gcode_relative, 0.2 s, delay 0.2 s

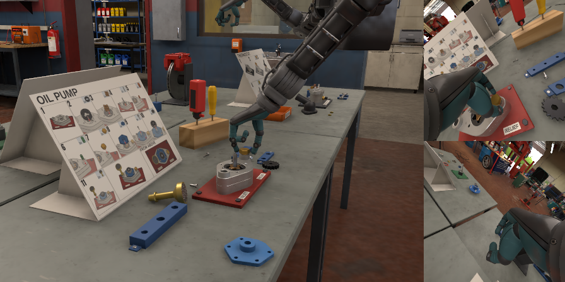R 440 -417 388, 1 0 -100, 100 2 1, 13, tips 17 27 107, 17 67 108, 6 43 74, -10 41 66. L 366 428 83, 0 -1 -100, -96 28 0, 20, tips 16 -23 125, 15 -71 125, 6 -44 74, -10 -40 66. Base. Camera 397 1468 417, 6 -96 -29, -100 -6 1

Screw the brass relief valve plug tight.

T2 G91 G1 X0.8 Y0.0 Z-0.1 A0.0 B-0.4 C21.6 S19.5
